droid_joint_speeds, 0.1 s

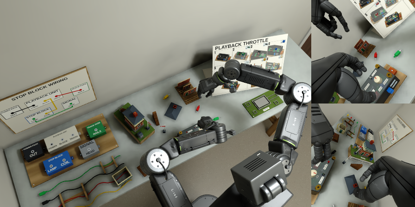R joints 124 66 -116 101 123 -61 -32, 501 -256 1083, 0 1 -100, 50 87 1, 9, tips 13 24 104, 13 55 105, 6 37 62, -8 34 55, -18 33 50. L joints 107 -2 -96 107 66 -75 89, 386 -173 1020, 0 0 -100, -88 47 0, 45, tips 13 -10 104, 20 -68 105, 5 -69 105, -8 -34 55, -18 -33 50. Torso joints 702. Base. Camera 130 383 2256, 36 -33 -87, -64 -76 2

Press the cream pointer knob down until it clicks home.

done
